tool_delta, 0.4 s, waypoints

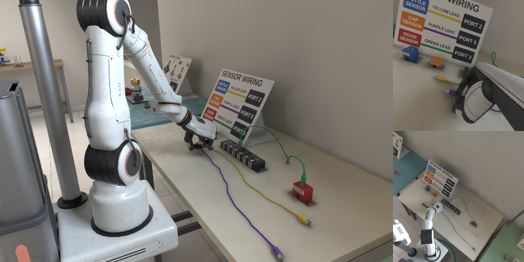R -5 519 1160, -7 95 30, 96 -1 29, 0, tips 24 54 154, 27 74 156, 9 62 94, -14 59 84, -31 57 77. Base. Camera 529, -2 35 94, 100 4 0

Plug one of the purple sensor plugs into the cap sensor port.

R518507470491491481500t500503499i500497499m500500504r500500502l501499502 B500500500
